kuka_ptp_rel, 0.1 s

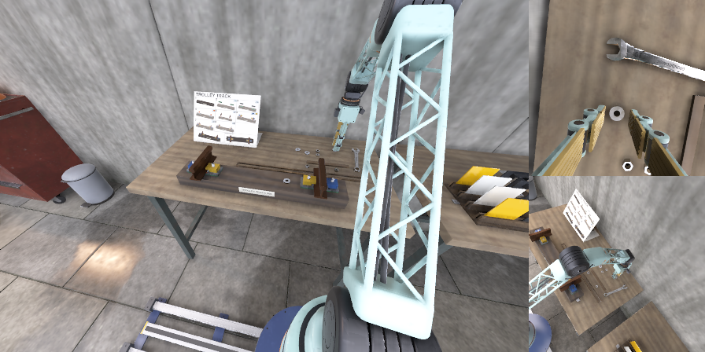R joints 36 45 79 0 55 -95, 768 -527 42, 0 0 -100, -86 51 0, 46. Torso joints 10. Base. Head -20 42. Camera 59 182 597, 70 -25 -66, -34 -94 0

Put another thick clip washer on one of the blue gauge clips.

PTP_REL {A1 0.00, A2 0.19, A3 0.11, A4 0.00, A5 -0.29, A6 0.00}
